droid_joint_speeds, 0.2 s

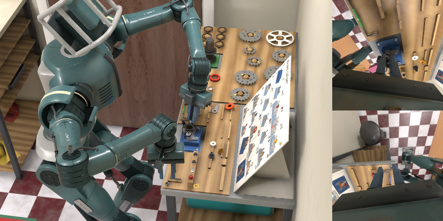R joints 128 65 -125 123 -77 82 -47, 370 -279 112, 0 0 -100, -99 -16 0, 26. L joints 101 26 -104 102 -72 71 131, 406 30 72, -12 -19 -97, 86 -50 -1, 12. Torso joints 361. Base. Camera 630 -1411 1428, -16 73 -67, 98 17 -5

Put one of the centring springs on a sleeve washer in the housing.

[0.00, 0.00, 0.00, 0.00, 0.00, 0.00, 0.00, 0.76, -0.01, -0.01, -0.01, 0.01, -0.01, -0.01, 0.01, 0.94, 0.000, 0.000, 0.000, 0.00]
